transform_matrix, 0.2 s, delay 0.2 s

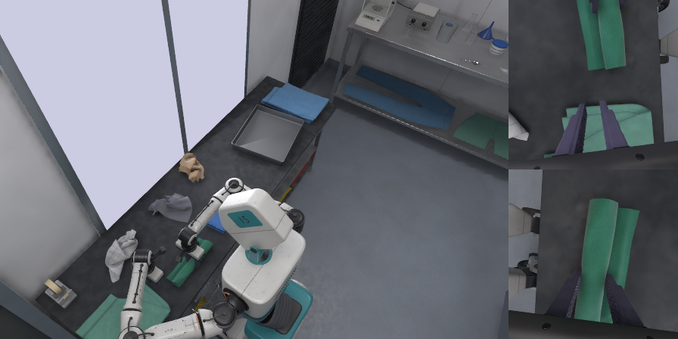R 380 64 19, 0 -1 -100, 100 4 0, 44. L 429 258 82, 0 0 -100, -100 -4 0, 24. Base. Camera -202 532 1639, 33 -53 -78, -81 -58 6
right matrix: -0.044 0.999 -0.004 0.380 0.999 0.044 -0.006 0.064 -0.006 -0.004 -1.000 0.019; gripper: 0.044
left matrix: 0.043 -0.999 0.001 0.429 -0.999 -0.043 0.001 0.258 -0.001 -0.001 -1.000 0.082; gripper: 0.024
base: 0.000 0.000 0.000

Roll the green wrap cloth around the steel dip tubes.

right matrix: -0.044 0.999 -0.006 0.369 0.999 0.044 -0.006 0.064 -0.006 -0.007 -1.000 0.016; gripper: 0.040
